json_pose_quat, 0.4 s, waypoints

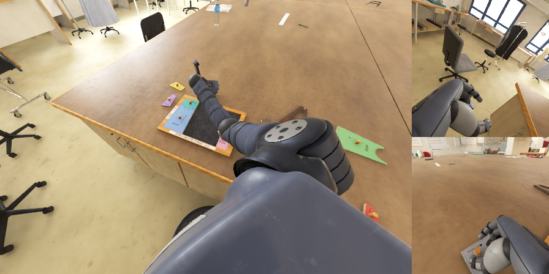R 627 -589 49, 52 -32 -80, -53 -85 0, 22, tips 16 21 124, 15 72 125, 7 43 74, -10 40 66, -21 39 60. L 469 424 247, 63 -62 -47, -66 -74 11, 23, tips 15 -20 124, 15 -73 125, 6 -44 74, -10 -40 66, -22 -39 60. Base. Camera 102 -50 595, 41 -39 -82, -69 -72 0
{"right": {"position": [0.627, -0.589, 0.049], "rotation": [0.088, 0.911, -0.259, 0.308], "gripper": 0.022, "thumb": [0.016, 0.021, 0.124], "index": [0.015, 0.072, 0.125], "middle": [0.007, 0.043, 0.074], "ring": [-0.010, 0.040, 0.066], "little": [-0.021, 0.039, 0.060]}, "left": {"position": [0.469, 0.424, 0.247], "rotation": [0.227, 0.812, -0.275, 0.462], "gripper": 0.023, "thumb": [0.015, -0.020, 0.124], "index": [0.015, -0.073, 0.125], "middle": [0.006, -0.044, 0.074], "ring": [-0.010, -0.040, 0.066], "little": [-0.022, -0.039, 0.060]}, "base": [0.000, 0.000, 0.000]}

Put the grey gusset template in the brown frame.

{"right": {"position": [0.628, -0.590, 0.026], "gripper": 0.013, "thumb": [0.015, 0.027, 0.124], "index": [0.015, 0.063, 0.125]}, "left": {"little": [-0.021, -0.039, 0.060]}}
